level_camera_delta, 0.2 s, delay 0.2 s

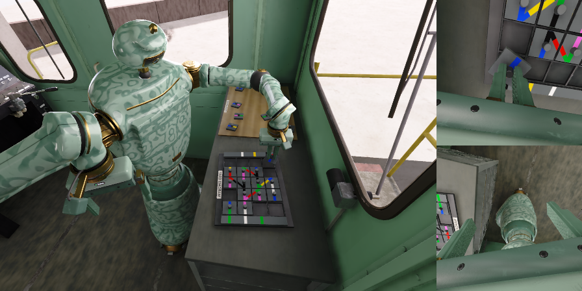R -247 412 250, 0 100 1, -96 0 -28, 110. L 180 586 544, -1 100 0, -100 -1 10, 11. Base. Camera 662, -3 69 72, 100 5 0

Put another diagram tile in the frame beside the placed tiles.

R500500500500500500500 L495518464499450500489 B500500500
